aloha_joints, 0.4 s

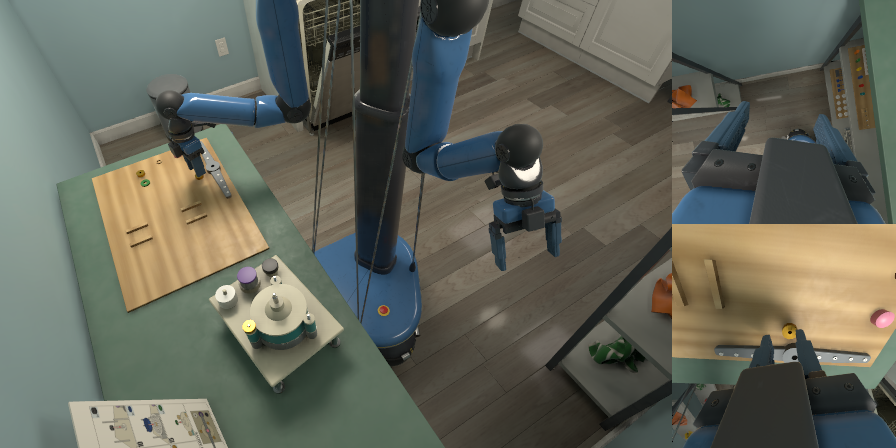R joints 49 -11 117 0 -106 -34, 267 -429 57, 0 1 -100, -26 -97 -1, 34. L joints 58 -9 145 0 -109 -18, 254 497 237, 25 40 -88, 66 -73 -15, 94. Torso joints 809. Base. Camera 838 447 930, -52 -35 -78, -52 86 -4
[1.015, -0.152, 2.537, -0.002, -1.898, -0.316, 1.00, 0.855, -0.188, 2.034, 0.007, -1.848, -0.588, 0.36, 0.809, 0.000, 0.000, 0.000]

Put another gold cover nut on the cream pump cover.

[1.014, -0.153, 2.537, -0.003, -1.898, -0.316, 1.00, 0.880, -0.184, 2.008, 0.000, -1.826, -0.640, 0.36, 0.809, 0.000, 0.000, 0.000]
